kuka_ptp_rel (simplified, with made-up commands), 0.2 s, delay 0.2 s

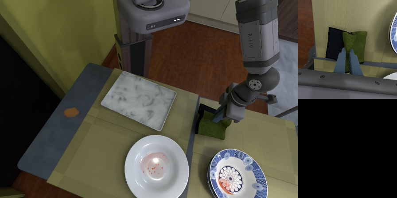R joints -9 57 78 0 44 -35, 561 83 818, 1 1 -100, 69 -72 0, 10. Torso joints 834. Camera 627 -313 1395, -40 27 -88, 45 89 7

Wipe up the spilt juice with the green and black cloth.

PTP_REL {A1 3.05, A2 -6.94, A3 8.31, A4 0.02, A5 -1.35, A6 -3.07}
GRIP(6.1)
